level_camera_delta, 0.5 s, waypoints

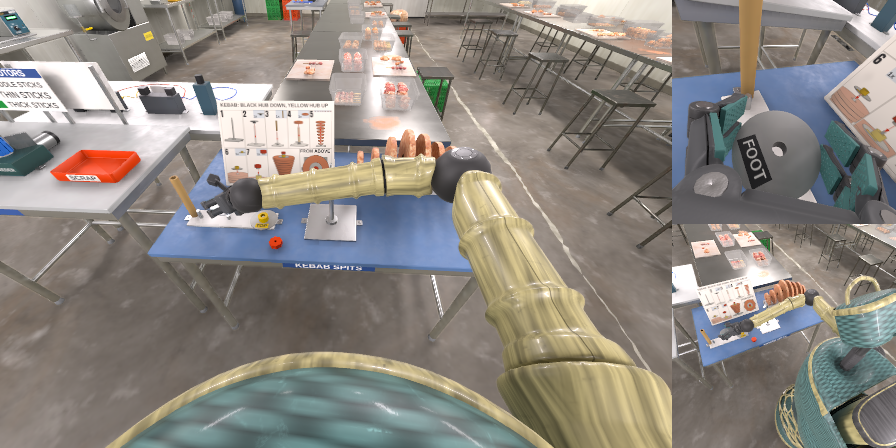R -358 530 599, -63 55 55, 65 -1 76, 89. Base. Head 6 47. Camera 1317, 0 73 68, 100 0 0

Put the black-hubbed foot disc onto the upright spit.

R646379487487527497490 B500500500
